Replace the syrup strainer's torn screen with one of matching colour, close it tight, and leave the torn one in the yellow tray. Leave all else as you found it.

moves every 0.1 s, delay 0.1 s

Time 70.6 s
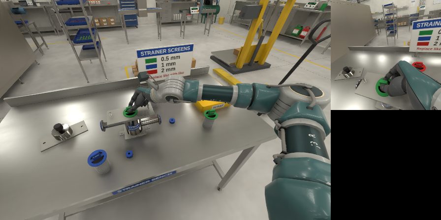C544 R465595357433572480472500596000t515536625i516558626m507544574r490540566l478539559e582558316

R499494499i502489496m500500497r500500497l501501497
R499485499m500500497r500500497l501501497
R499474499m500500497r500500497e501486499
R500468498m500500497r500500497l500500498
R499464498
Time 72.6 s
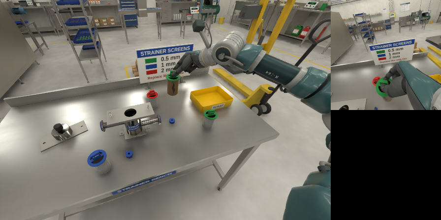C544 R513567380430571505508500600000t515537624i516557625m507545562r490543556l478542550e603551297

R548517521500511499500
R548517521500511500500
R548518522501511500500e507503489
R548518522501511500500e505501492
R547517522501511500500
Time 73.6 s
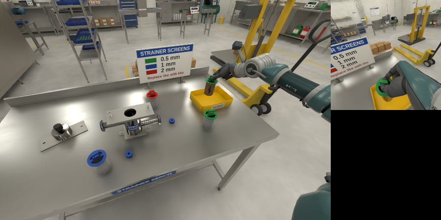C544 R563587405437572531545501589000t515537624i516557625m507545562r490543556l478542550e609557288

R506530502
R501528499
R499523498
R499516498
R499509498
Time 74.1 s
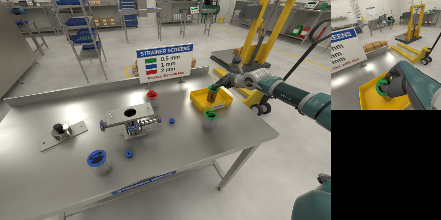C544 R568601407438572533548501588000t515537624i516557625m507545562r490543556l478542550e609559289

hold
hold
R499500498500501499500
Rt502511496
hold
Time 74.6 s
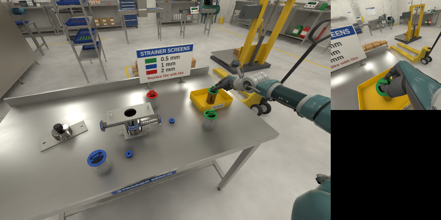C544 R568604407439572533548500588000t515537624i516557625m507545562r490543556l478542550e609560290

hold
R498500499t501506498i501495498
R498500499500499500500t499500500i499500500
Rt500499500i500501500
Rt500498500i500501500
Rt500498500i500502500
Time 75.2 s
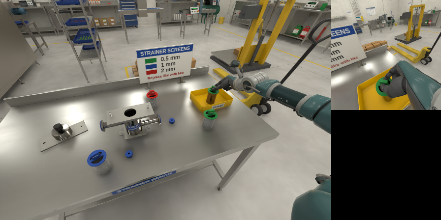C544 R568604407439572533548500588001t515536624i516559626m507545562r490543556l478542550e608560290

R500497498t500497500i500503500
R503491495t500491500i499508500m500499504r500498504l500499503
R508483493t500487500i499513500
R510475492501502500500t500484500i499515500m499499507r500498507l501498506
R508471492500504500500t500489500m499500506r500500504l500499503
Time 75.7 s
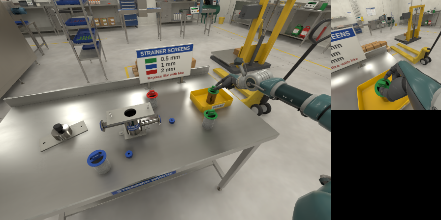C544 R571600406439572533548500588017t515525624i515570626m507544566r490541559l478541553e609559288

R501469487499509500500m500500506r500500504
R493471479499514500500m500500505r500500502l500500502
R486481465500518500500r500500502
R482492453500519500500r500500502
R480499446500519500500l501500502
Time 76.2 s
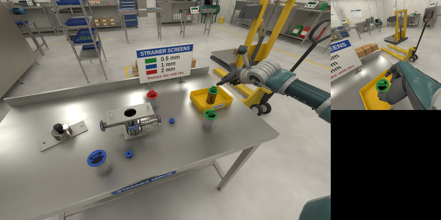C544 R569587395448572546567500575029t515517624i515577626m506544574r490541564l478540558e613558281

R479500446500519500500r500499501
R478500447499519500500
R478500447499518500500l500499501
R479502447499518499500
R480505450499518499500
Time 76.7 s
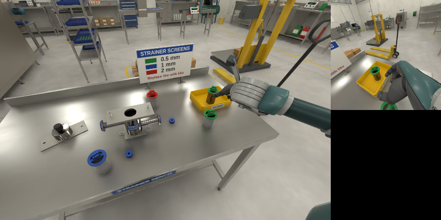C544 R560587368467572561588500548029t515516624i515577626m506544574r490540566l479539560e616558274

R484512461498518500500
R488520474498516500500
R493522486498512500500
R496519493499507499500
R498510497499504499500
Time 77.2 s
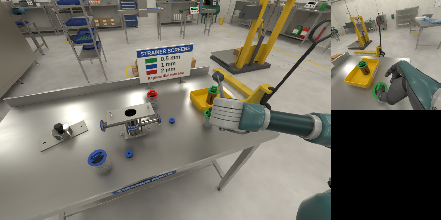C544 R555594354484573567597500522029t515516624i515577626m506544574r490540566l478539560e612559284

R499503498
R499500499
Re502494497
hold
hold
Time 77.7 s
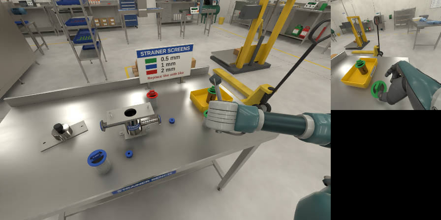C544 R554596354486573567598500520029t515516624i515577626m506544574r490540566l478539560e611559287

hold
R498505502500499500500
R497511506
R496515510500499500500
R496515512e497500507
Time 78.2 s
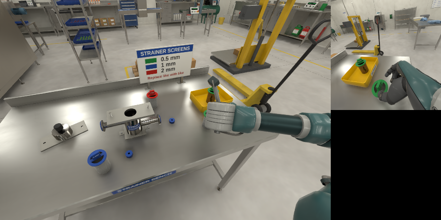C544 R554599356485573566598500521029t515516624i515577626m506544574r490540566l478539560e610559288

R497513510e497499506
R497509507
R498505503
hold
R499499499
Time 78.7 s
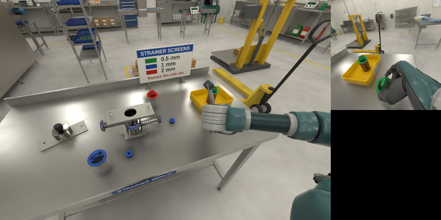C544 R553605361485573566598500522029t515516624i515577626m506544574r490540566l478539560e608559291

hold
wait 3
Rt500505500i500495500
hold
Rt500505500i500494500
Rt500504500i500494500
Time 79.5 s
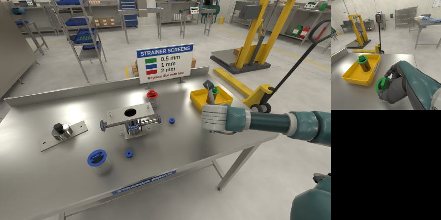C544 R553605361485573566598500522023t515520624i515573626m506544574r490540566l478539560e608559291

Rt500504500i500494500
Rt500504500i500494500
Rt500504500i500494500
Rt500504500i500494500
Rt500504500i501494500
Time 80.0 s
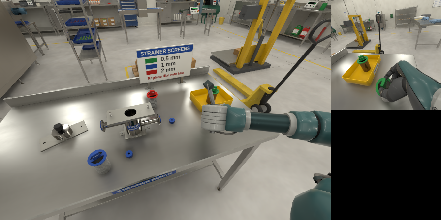C544 R553605361485573566598500522014t515526624i515565626m506544574r490540566l478539560e608559291

Rt500502500i501496499
Rt500506498i501493497m500500499r500500499l500501499
Rt500511497i501489496m500500497r500500497l501500497
R499494499t501512497i501489497l501501497
R499485499t501512497m500500497r500500497
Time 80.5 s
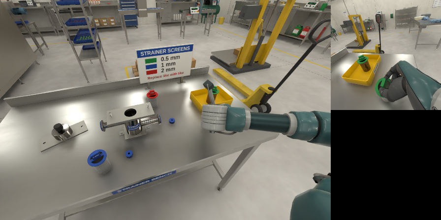C544 R553605361485573566598500522012t515526624i515563625m506544572r490540564l479539558e608559291

R493476498m500500497r500500497l501500497
R482471497501499500500m500500497l500500498
R468469497i502489496m500500497r500500497l500500498
R457469497m500500497r500500497l500500498
R451470496500499500500e464485538
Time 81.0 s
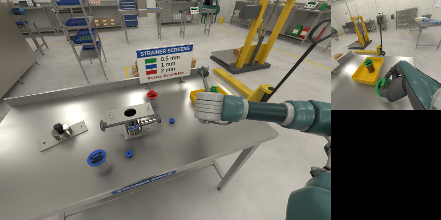C544 R543591360484573567597500523012t515527624i515563625m506544568r490540560l479540555e604557296

R449470496m500500497r500501498l500501498e460475536
R450469496500499500500e458461530
R451469495i501489497m500500497r500501498l500501498e456453523
R451469495500499500500e455453517
R450470495e454456512
